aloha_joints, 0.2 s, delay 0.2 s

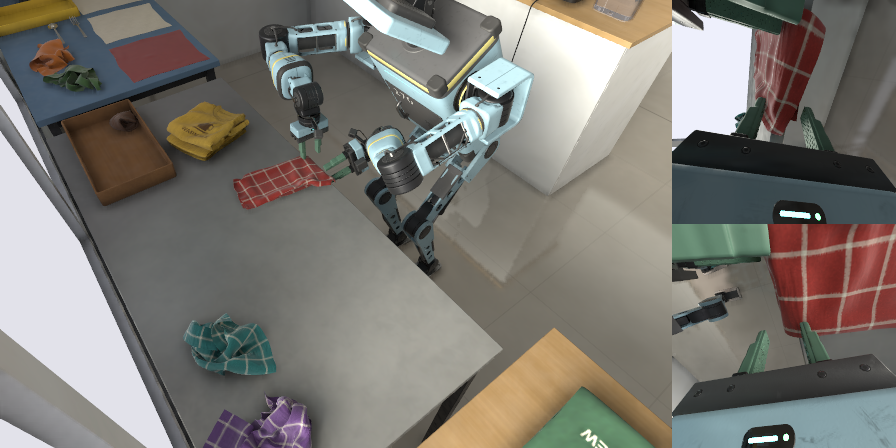R joints 122 33 -92 115 87 -89 -6, 448 -110 19, 1 -1 -100, 100 -3 1, 44. L joints 115 5 -124 127 0 -110 32, 439 -12 -4, 94 -17 -30, -29 4 -95, 50. Torso joints 312. Base. Camera 1034 831 954, -38 -52 -76, -81 59 0
[2.013, 0.080, -2.163, 2.224, -0.002, -1.921, 0.556, 0.46, 2.126, 0.574, -1.599, 2.008, 1.526, -1.553, -0.107, 0.40, 0.312, 0.000, 0.000, 0.000]

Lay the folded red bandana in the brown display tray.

[2.011, 0.081, -2.162, 2.247, -0.003, -1.945, 0.554, 0.46, 2.124, 0.578, -1.598, 2.032, 1.526, -1.555, -0.086, 0.40, 0.312, 0.000, 0.000, 0.000]
